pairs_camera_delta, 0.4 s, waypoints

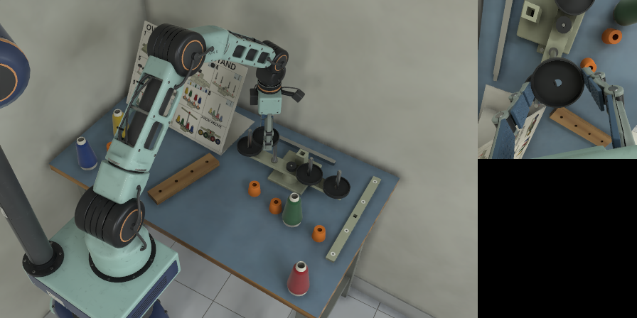R 80 -74 1584, -1 66 75, 4 75 -66, 78. Base. Camera 2083, -1 -66 -75

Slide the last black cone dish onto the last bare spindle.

position x=+29 y=+2 z=+5 rotation rx=+0.1 ry=+4.1 rz=+3.7 grip=-3 | base forward=+0 left=+0 turn_left=+0.0
